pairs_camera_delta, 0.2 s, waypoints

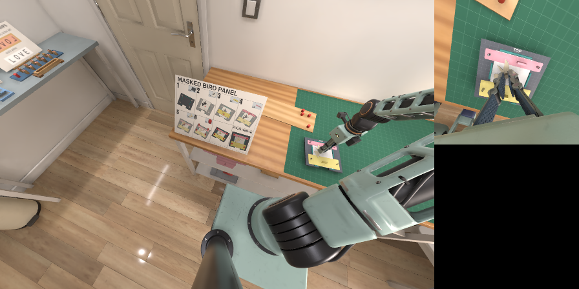R 534 25 726, 1 48 88, 96 -24 13, 10. Base. Head 20 62. Camera 1515, 0 -47 -88

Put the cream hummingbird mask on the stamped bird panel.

position x=+0 y=+0 z=+0 rotation rx=-0.5 ry=+0.0 rz=+0.0 grip=+10 | base forward=+0 left=+0 turn_left=+0.0
